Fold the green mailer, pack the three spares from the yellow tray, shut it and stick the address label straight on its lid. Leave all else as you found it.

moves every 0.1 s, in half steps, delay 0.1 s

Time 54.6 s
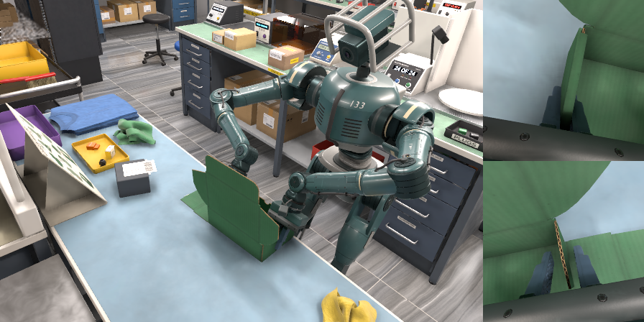C534 R489709485457577453426500567030e487655581 L533714450470590468427500569009e605630430

R518394548495500496500e487448555
R500400560496496483500e491444582
R469424572496490468500e501450621 L501502498504500506500
R444446581494486457470 L501502496510500513500
R430458584491482453500 L501502496511500515500e533506487
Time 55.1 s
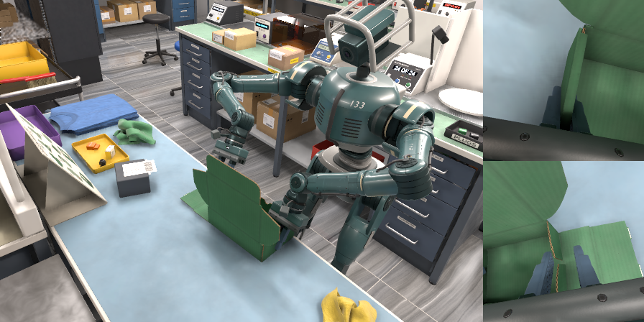C534 R486687502476582447424518562027e487642605 L534714450466589470427495568009e608630429

R426466583488480454500 L501502498511500515500
R418486575481474460500 L501502498511500515500
R413504567477470467500 L501502498513500516500
R417528553474470474500 L501502498513500516500
R429548536476472480500 L501502498511500515500
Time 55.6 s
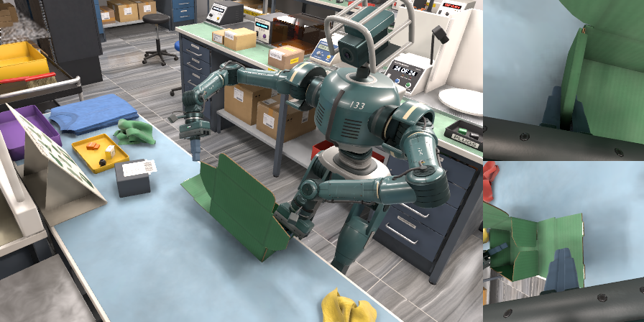C534 R464685521517573433424553538000e493644623 L534714449455587481428477566009e617633426

R461570510484482487500 L501502498
R495582485
R521578468e496522479 L500502500499500502500
R533562459e496516479
R544540455
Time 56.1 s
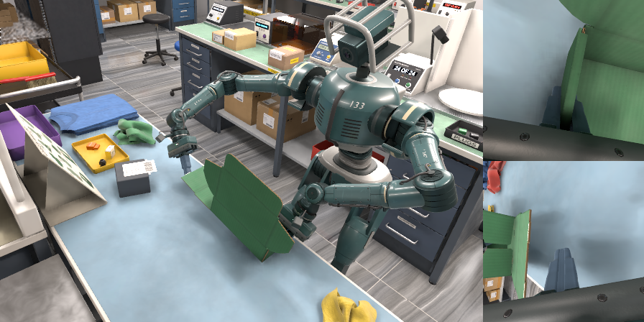C534 R463703518526566430425560528000e491651616 L534714449451586483429472565009e620634425

R546522456
R531508471
hold
hold
hold
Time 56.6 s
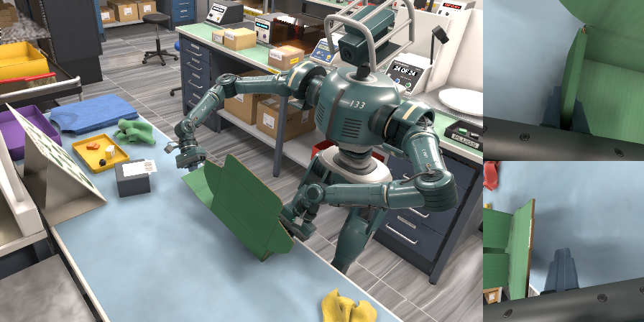C534 R469706512526566430425560529000e491653614 L534714449452586484429472565009e620634425

hold
R493498508500500500540 L498502499492500493500
R487494512500500500540 L497502501484500485500
R494480504500500500540 L497502503481500484500
R510464491500500500540 L497502503481500484500e450486517
R523462481500500500540 L497504501481500482500
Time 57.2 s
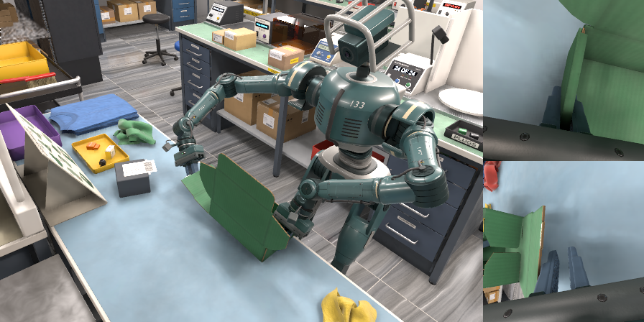C534 R468703513526566430425560529024e491651615 L534714450460588475427486567009e611631428

R527470476500500500540 L497504501481500482500
R529476471500500500540 L498502499487500489500
R532482468500500500540
R537490467499500502540
R539498466501500503536
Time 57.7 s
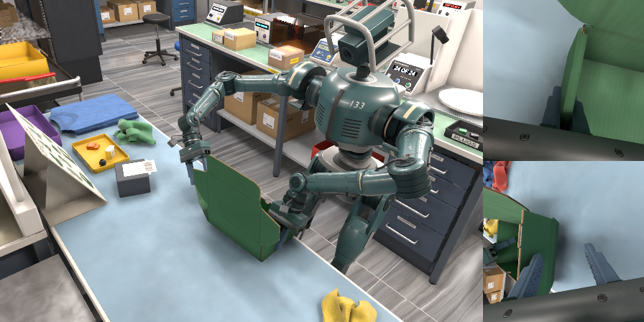C534 R475696506526567430425559529069e490650613 L534714450469589468427499568009e605630430

R537504467
R537504467e493494480
R537508467502500501500
R535510467501502503485
R535512467501502503500
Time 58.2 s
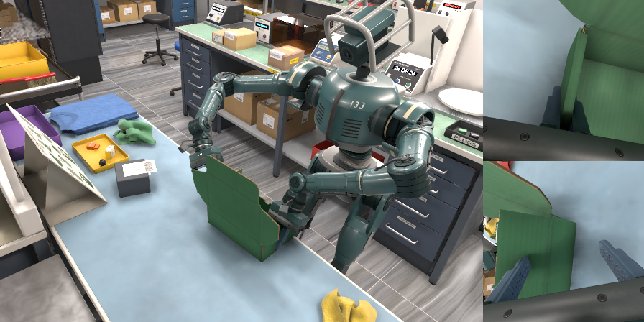C534 R485697497525568430424558530099e488649607 L534714450470590467427500568009e605630430

R536514469503502503500
R534516468505502504500
R535514467508504507485
R530514473512508513500
R520516482518512520488
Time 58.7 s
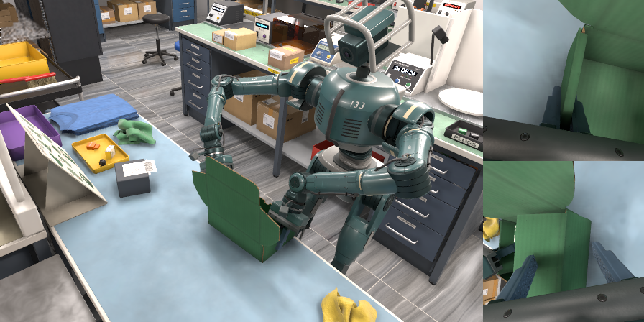C534 R494700489519571433423553534071e486648599 L534714450470590467426500568009e605630430

R508518490521516523500
R503520493521518523487
R499522497523518524500
R497524501523518524500
R497524503523516524500
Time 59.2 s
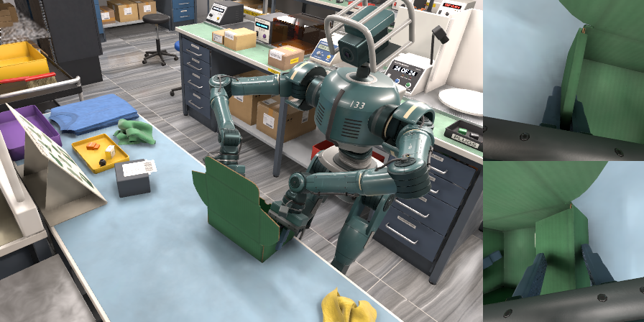C534 R496705487494584447420528553051e485645587 L534714450470590468426500568009e605630430

R494522504523516524493
R491518505523518524500e504492446
R491518507523518524497e507488440
R489516511523518524500 Le500498500
R487514512522516522460
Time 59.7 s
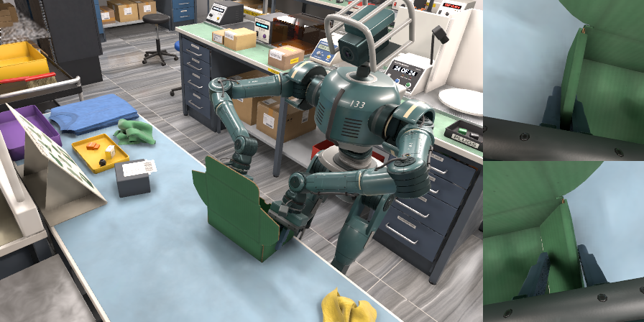C534 R495709488468589467427499568041e486642573 L534714450470590468426500568009e605630430

R487508510514510514500
R493504506
R493504506
R493508508
R493510508
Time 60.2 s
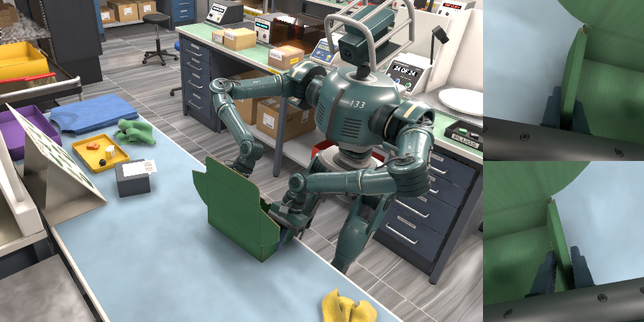C534 R493709490462588472430492571018e486641572 L534714450470590468426500568009e605629430

R492510510
R493508506
hold
hold
R494516504509506504508
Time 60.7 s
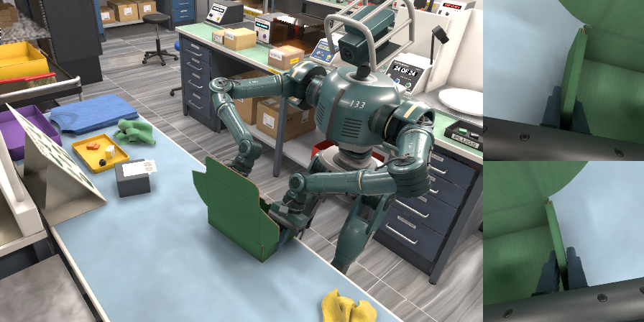C534 R492709490462588471429492570012e486642573 L534714450470590467427500568009e605629430

R494526504507504503500
R497534503504502500508
R497542503
R497544503503502499508
R497538503
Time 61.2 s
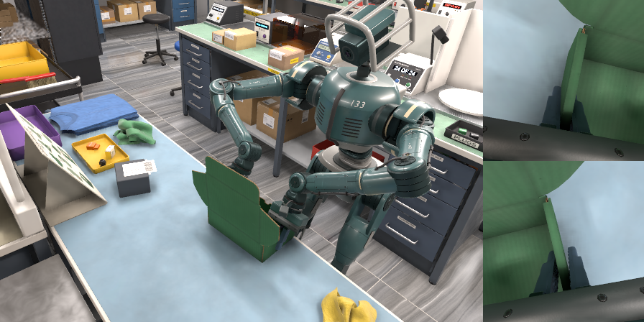C534 R492713490462588472430492571016e486643572 L534714450470590467426500568009e605629431

R497530501
R499528502504502501510
R499528504504502501507
R497524501
R498524499
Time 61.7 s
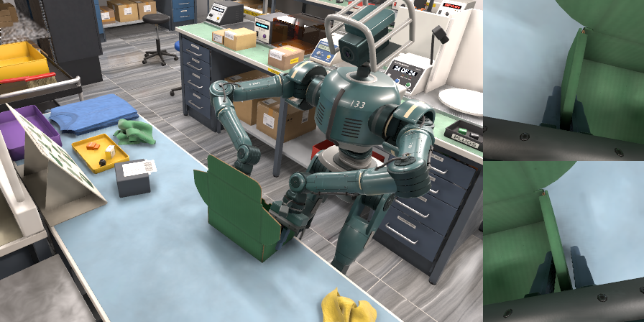C534 R492715491463589475430491570022e486644572 L534714450470590467426500568009e605629431

R496526499
R496530499
R496532499
hold
hold
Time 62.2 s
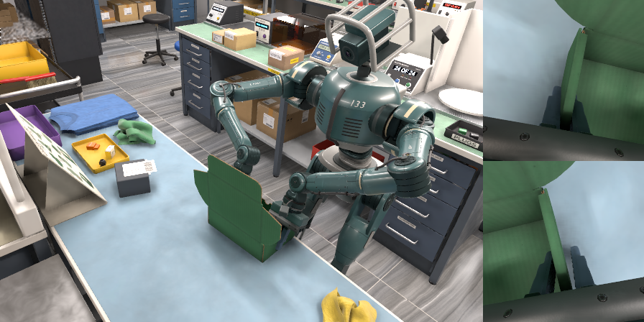C534 R492715491464590476429491570022e486644571 L534714450470590467426500567009e605629431

R496514499495502507518 L496502499497502501531
R498492499
R507448505493502506500
R518404514494500504536 L501494498
R517382526497492501500 L509454506
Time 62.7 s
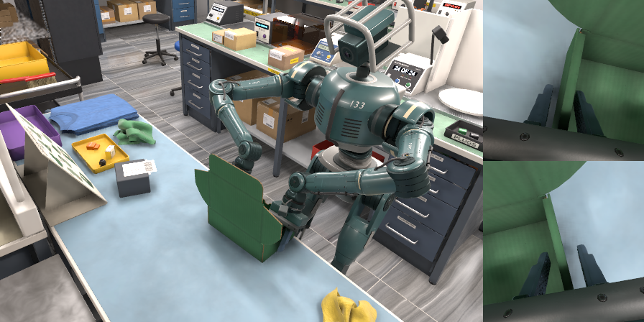C534 R494705492462589474430491571049e485640574 L534713450470589467427500568040e605629431

R508390540503482499500 L517410516
R483416564507462492500e494452597 L530390516502506501500e549434496
R462444584513442488500 L539396509507516499500e573440490
R448462593514432486500 L552414495514532497500e605462484
R445470594513430488500 L563434482519544495500
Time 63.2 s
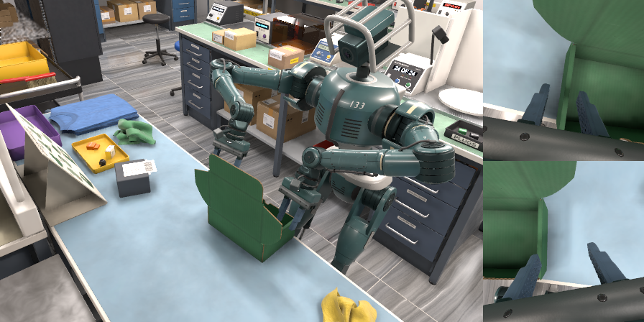C534 R487684513483594469406493532068e486630601 L544687452466591479439496579040e621616428

R442474597515428489500 L564452474519552495500
R439476598516424491500 L553464469517556496520
R434482601516424502500 L534470464512558496500
R432490600516426515500 L516472461508560497500
R428496600516428524500 L498474461501560498500
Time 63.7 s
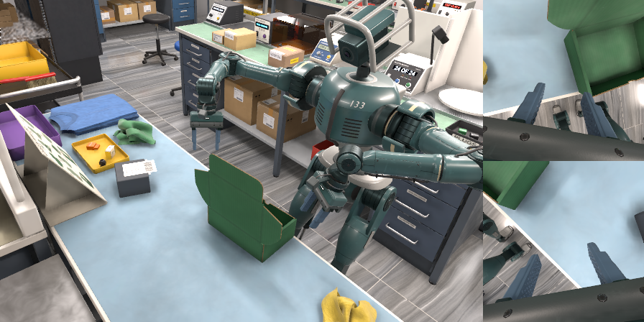C534 R472679537499597477404492472068e492632622 L554678444465594506481487597060e646620426

R426500600515428527500 L484474459496560500500
R426502600514430529500 L473476459492560503500
R430502595514432529500 L465476458491560505500
R454500561509454521500 L462476459490560504500e453494499
R481500525 L461476458490560504500e448492501
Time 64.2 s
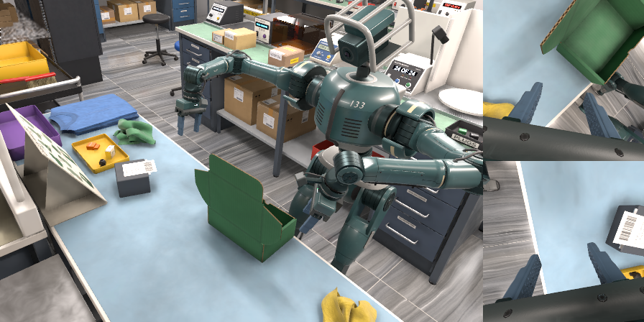C534 R455679561487598484439479423068e500634634 L547671433470593519535493594060e638620425

L461476458490560504500e441496502
R501500498502500501500 L464478460490556504500e445500504
L476486473492538503500e462498504
L491496490
L499500497499502502500
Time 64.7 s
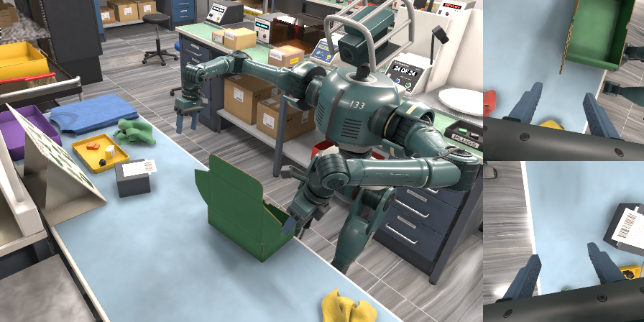C534 R454679561486598485441479422068e500634634 L540666425475594523568499574060e627620426

hold
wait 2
B500499501
L498500499500502500500 B501497503
L498500499 B501496504
L498500499500502500500 B501495505
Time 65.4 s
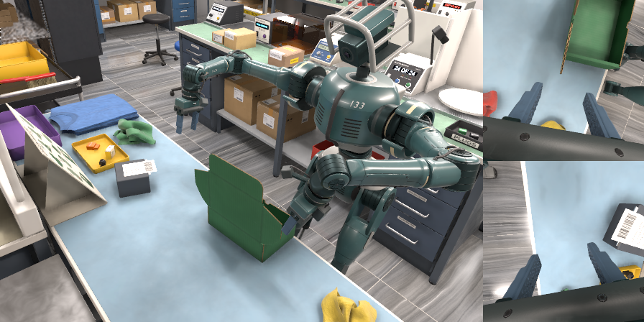C534 R454678561486598485441479422068e498634634 L540666425475594523568500573060e627620426

L499500497500502500500 B501494506
L499500497500502500500 B501493508
L496500499500504500500 B501492509
L497500497500504500500 B502490509
L497500497500504500500 B502489510
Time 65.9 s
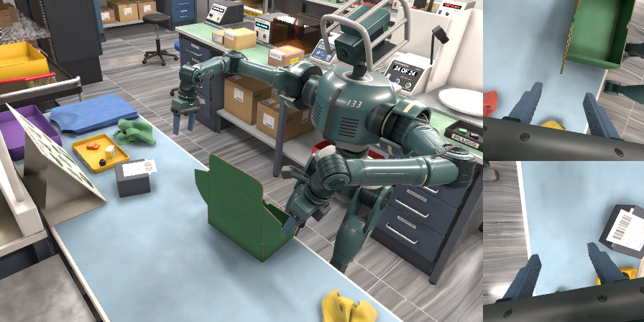C534 R450679559486598484443479420068e493634633 L540666425474594523568500574060e626620430

L496500499500506500500 B502489511
L497500497500506500500 B502488512
L498500495500504500500 B502487513
L495500496500504500500 B502486514
L495500496500506500500 B502486515
